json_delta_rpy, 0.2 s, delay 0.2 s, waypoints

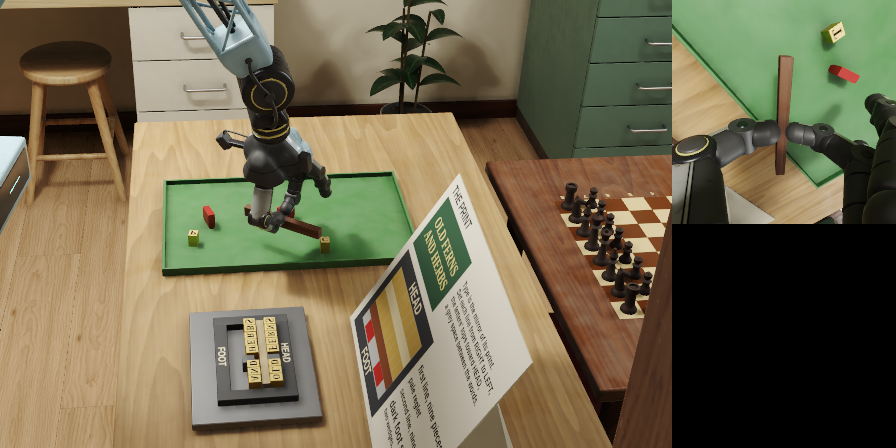R 591 224 80, 9 16 -98, 43 88 18, 4, tips 0 -16 158, 30 95 176, 0 12 160, -30 95 176. Camera 698 -1245 1030, -1 84 -55, 100 3 3

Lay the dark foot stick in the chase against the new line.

{"arm": {"position": {"x": -21.3, "y": -132.2, "z": -0.3}, "rotation": {"roll": 1.2, "pitch": -0.5, "yaw": -24.3}, "grip": 0.00, "thumb": {"thumb_x": 0.0, "thumb_y": 4.7, "thumb_z": -2.4}, "index": {"index_x": 0.0, "index_y": -0.3, "index_z": 0.1}, "middle": {"middle_x": 0.0, "middle_y": -6.0, "middle_z": -2.7}, "ring": {"ring_x": 0.0, "ring_y": -0.2, "ring_z": 0.1}}}
